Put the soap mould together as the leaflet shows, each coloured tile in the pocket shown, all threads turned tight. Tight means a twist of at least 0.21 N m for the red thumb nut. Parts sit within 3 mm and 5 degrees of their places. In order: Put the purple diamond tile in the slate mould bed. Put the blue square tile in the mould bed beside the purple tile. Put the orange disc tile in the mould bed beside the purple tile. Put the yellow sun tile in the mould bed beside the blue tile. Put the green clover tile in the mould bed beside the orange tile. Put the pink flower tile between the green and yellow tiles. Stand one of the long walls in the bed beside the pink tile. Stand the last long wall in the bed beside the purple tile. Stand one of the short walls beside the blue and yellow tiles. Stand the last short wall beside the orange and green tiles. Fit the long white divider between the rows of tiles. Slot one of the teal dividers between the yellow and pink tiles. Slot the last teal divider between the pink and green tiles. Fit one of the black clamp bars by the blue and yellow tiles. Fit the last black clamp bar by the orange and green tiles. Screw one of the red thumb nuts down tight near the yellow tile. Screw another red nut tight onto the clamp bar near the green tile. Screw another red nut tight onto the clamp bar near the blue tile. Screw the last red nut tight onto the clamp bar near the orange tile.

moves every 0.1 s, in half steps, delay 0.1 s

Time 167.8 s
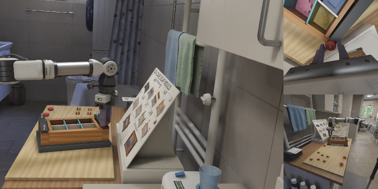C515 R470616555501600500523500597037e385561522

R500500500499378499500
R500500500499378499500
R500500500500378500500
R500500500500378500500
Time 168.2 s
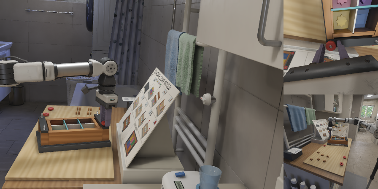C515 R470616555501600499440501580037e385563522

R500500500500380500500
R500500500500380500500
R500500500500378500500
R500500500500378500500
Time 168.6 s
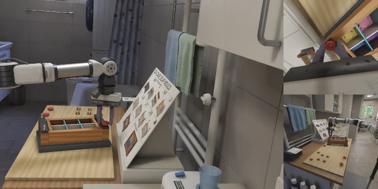C515 R470616555501600499400501506037e385565522

R500500500500378500500
R500500500500378500500
R500500500500378500500
R500500500500378500500
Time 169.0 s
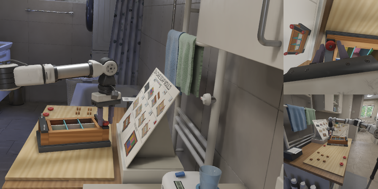C515 R470616555501600499431500427037e385566521

R500500500500378500500
R500500500500386500463
R500500500500428500500
R500500500500472500500
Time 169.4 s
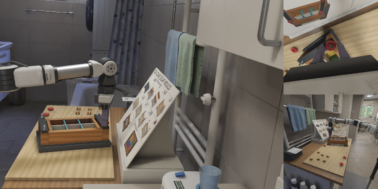C515 R470616555501600500507500400037e386568521

hold
hold
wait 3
R500500500500548500500
R500500500500598500500
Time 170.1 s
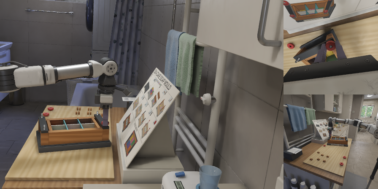C515 R470616555501600500512500401028e386568521

R500500500500620500500e500498500
R500500500500620500500
R500500500500622500500
R500500500500622500500
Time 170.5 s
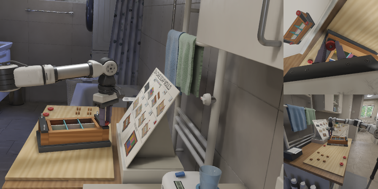C515 R470616555501600500440500420028e385567521

R501500499501622501500
R500500500501622501500
R500500500499622501500e501502501
R499500499499622501500
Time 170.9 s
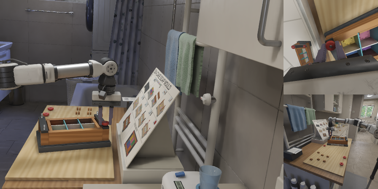C515 R470616555501600500400501495028e385566521

R499500499500622500500
R499500499500622500500
R499500499500622500500
R500500500501622501500
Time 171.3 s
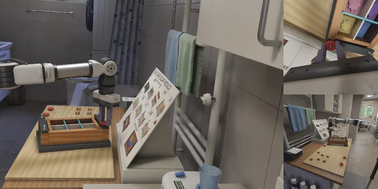C515 R470616555501600500432501574027e385565521

R500502500500622503500
R500500500499622501500
R500502500499622501500
R500502500500622500500
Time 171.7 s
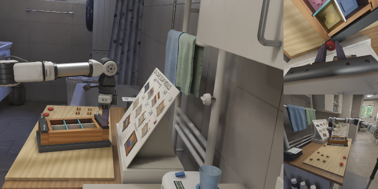C515 R470616555501600499513500599027e385563522

R500502500500622500500
R500502500500622500500
R500502500501620501500
R500502500501620501500
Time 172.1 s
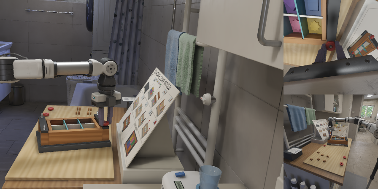C515 R470616555501600499585499553027e385560522

R500502500500622500500e499492501
R500502500500622500500
R500502500501622501500
R500502500501614501510
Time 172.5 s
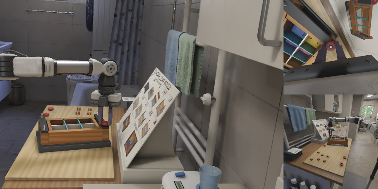C515 R470616555501600499595499470027e384558523

R500502500501574501500
hold
R500500500
R500498500500500500500
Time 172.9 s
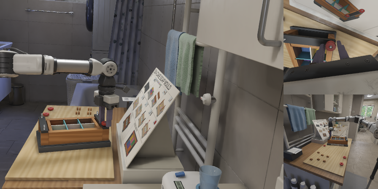C515 R470616554501600500566499425037e384556523

hold
hold
hold
R500500500500456500500
R500500500500412500500
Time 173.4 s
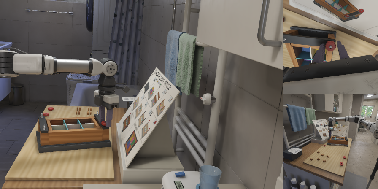C515 R470616554501600500566499425037e384556523

R500500500500390500500
R500500500500388500500
R500500500499388499500
R500500500499388499500
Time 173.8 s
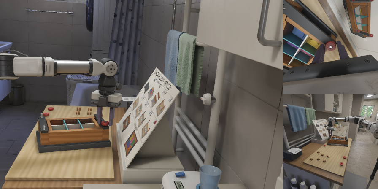C515 R470616555500600500599500485037e385558523

R500500500500388500500
R500500500500390500500
R500500500500390500500
R500500500500388500500
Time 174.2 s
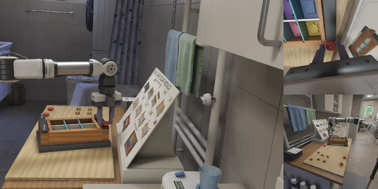C515 R470616555501600499580500561037e385560522

R500500500500388500500
R500500500501388499500
R500500500501388499500
R500500500500390500500
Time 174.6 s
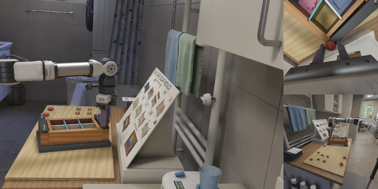C515 R470616555501600500512500599037e385562522

R500500500500390500500
R500500500500388500500
R500500500500388500500
R500500500500388500500
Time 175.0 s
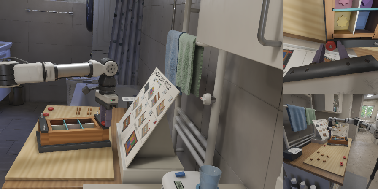C515 R470616555500600500437501578037e385564522

R500500500501390499500
R500500500501396499463
R500500500500432500500
hold
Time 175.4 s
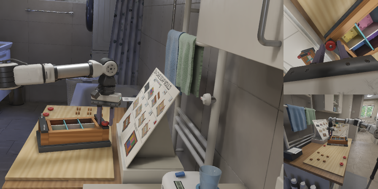C515 R470616555501600500401501511037e385566521

hold
hold
hold
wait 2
R500500500500544500500
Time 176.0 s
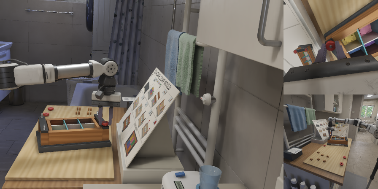C515 R470616555501600500400501499027e386566522

R500500500500588500500
R500500500500610500500
R500500500500612500500e500498500
R500500500500612500500
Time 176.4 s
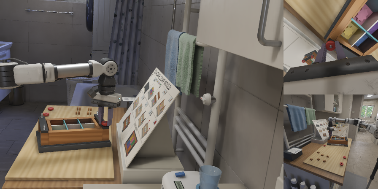C515 R470616555501600500412501547027e385565522

R500500500500612500500
R500500500500610500500
R500500500501610501500
R500502500501612501500
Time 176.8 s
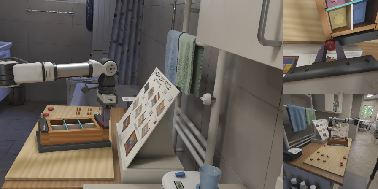C515 R470616555501600499472501596027e385564522

R500502500501612501500
R500502500501612501500
R500502500501612501500e501496501
R500502500501612501500
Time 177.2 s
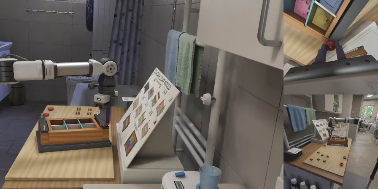C515 R470616555501600499550500587027e385561522

R500502500500612500500
R500502500500612500500
R500502500500612500500
R500502500501612501500
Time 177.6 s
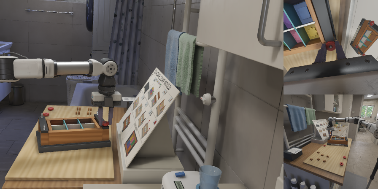C515 R470616555501600499597499525027e385559522

R500502500501614501500
R500502500500614500500e499492501
R499502499499608501500
R499500499500572503500
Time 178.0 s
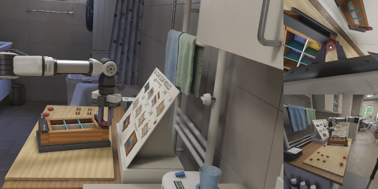C515 R470616555501600500586499449030e384557523

R500500500500532500500
hold
hold
R500500500500500500510
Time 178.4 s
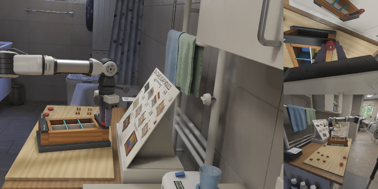C515 R470616554501600499566499425028e384556523

hold
hold
hold
hold
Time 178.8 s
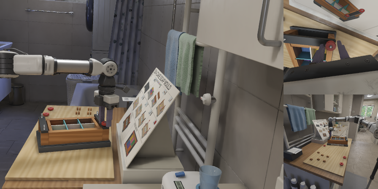C515 R470616555501600499566499425038e384556523

hold
R497482503500498500500
R493466507500492500500
R485460513500484500500
R476466521500476500506
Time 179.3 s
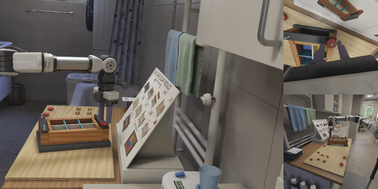C515 R469612555501600499569499427038e384554523

R468476530500466500500
R461482537500456500500
R450490546500446500500
R443496553500438500500
